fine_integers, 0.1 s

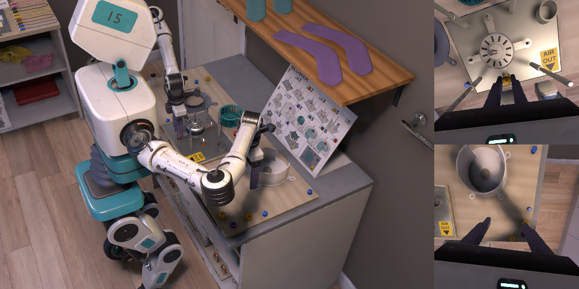R 380 -330 946, 0 0 -100, -11 -99 0, 91. L 292 83 863, 0 0 -100, -13 -99 0, 24. Base. Camera -227 -1247 2142, 34 64 -69, 89 -46 0
38046,-32956,94571,-31358,1727,-41,9053,29174,8322,86308,31328,-2053,-10,2417,0,0,0

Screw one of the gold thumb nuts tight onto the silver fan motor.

38028,-32949,94573,-31356,1729,-43,9053,29165,8327,86337,29985,-9310,-18,0,-24,5,-3
